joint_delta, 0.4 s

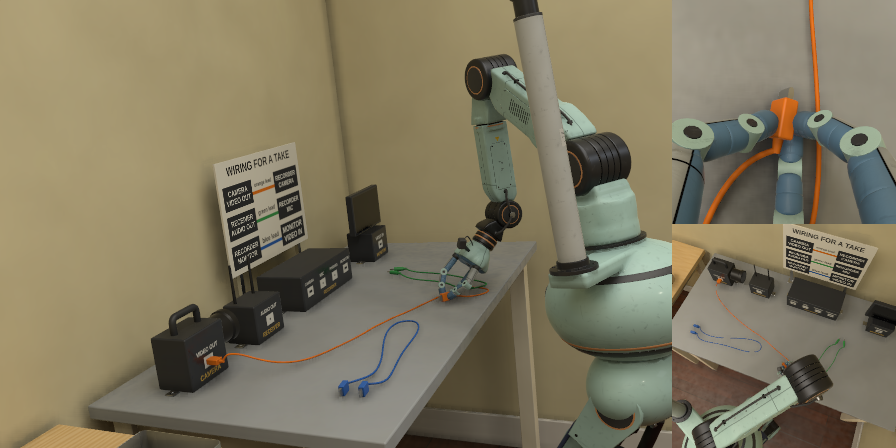R joints 19 45 131 97 48 -95, 359 46 18, 27 65 -71, 92 -38 0, 7, tips 0 -13 144, 9 9 148, -5 9 148. Torso joints 280. Base. Camera -801 1381 587, 75 -64 -20, -66 -74 -12

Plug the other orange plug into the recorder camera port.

R497445512456502577493t500522486i498490496m491494500 B500500500
